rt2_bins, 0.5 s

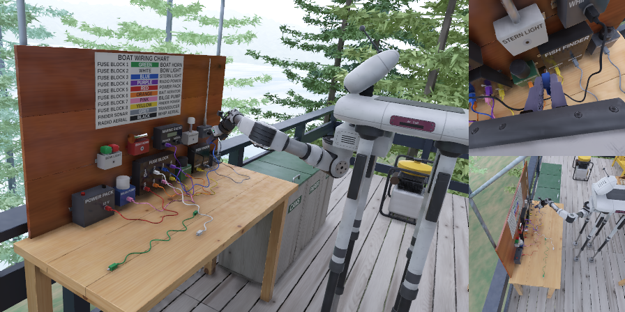R 890 -43 240, 68 -16 -71, -22 -98 1, 13. Base. Camera -51 1485 732, 44 -85 -30, -87 -49 11

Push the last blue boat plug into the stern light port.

0 167 130 123 129 128 163 255 128 128 128
